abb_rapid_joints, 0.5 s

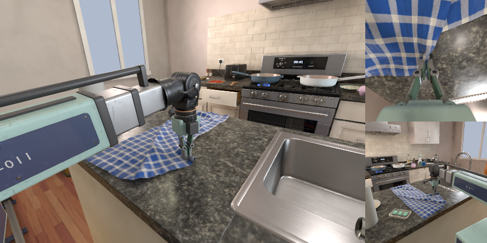R joints -5 96 49 49 0 -97 -75, 602 46 926, 0 0 -100, 98 -18 0, 3. Torso joints 602. Base. Camera 283 -311 1232, 61 70 -37, 75 -66 -3
MoveAbsJ [-4.8,96.3,49.4,49.4,0.0,-96.6,-74.9], vmax, fine, tool0;
g_MoveTo 2.6;
Set_torso [601.7];
Set_base [0.0,0.0,0.0];

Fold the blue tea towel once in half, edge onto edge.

MoveAbsJ [-5.1,99.7,49.9,49.9,0.0,-100.0,-74.6], vmax, fine, tool0;
g_MoveTo 4.0;
